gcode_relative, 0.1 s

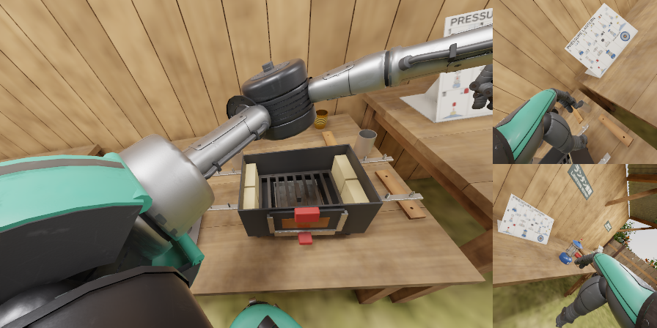R 480 -442 414, 46 1 -89, 89 0 46, 96, tips 16 -13 123, 24 106 124, 6 106 126, -10 40 66, -21 39 59. L 594 -16 323, 14 13 -98, -89 -43 -18, 54, tips 15 -12 124, 24 -81 125, 6 -81 125, -10 -41 65, -22 -39 59. Base. Head 46 34. Camera 171 63 530, 41 59 -69, 69 -70 -18

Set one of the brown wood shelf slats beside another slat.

T2 G91 G1 X-6.5 Y26.9 Z-6.7 A-0.4 B0.1 C1.1 S53.8
